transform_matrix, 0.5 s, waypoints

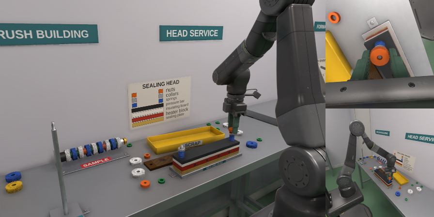R 458 -167 897, 0 0 -100, -92 39 0, 31. Base. Camera -174 582 1283, 80 -51 -30, -54 -84 0
matrix: -0.386 -0.923 -0.002 0.458 -0.923 0.386 0.001 -0.167 0.000 0.002 -1.000 0.897; gripper: 0.031
base: 0.000 0.000 0.000

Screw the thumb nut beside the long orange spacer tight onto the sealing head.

matrix: -0.331 -0.944 -0.002 0.459 -0.944 0.331 0.001 -0.166 0.000 0.002 -1.000 0.897; gripper: 0.050
